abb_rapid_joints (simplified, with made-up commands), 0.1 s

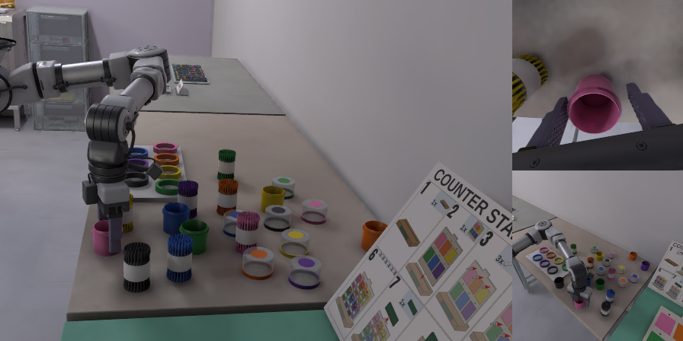R joints 4 100 92 116 81 84 55, 450 -389 32, 0 0 -100, 11 -99 0, 72. Torso joints 546. Base. Camera 327 -1337 544, 37 86 -36, 93 -37 8
MoveAbsJ [3.6,100.5,92.1,115.6,81.3,83.6,55.3], v10, fine, tool0;
g_MoveTo 72.0;
Set_torso [545.6];
Set_base [0.0,0.0,0.0];

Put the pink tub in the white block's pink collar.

g_MoveTo 56.0;
Set_base [-0.1,0.0,0.0];
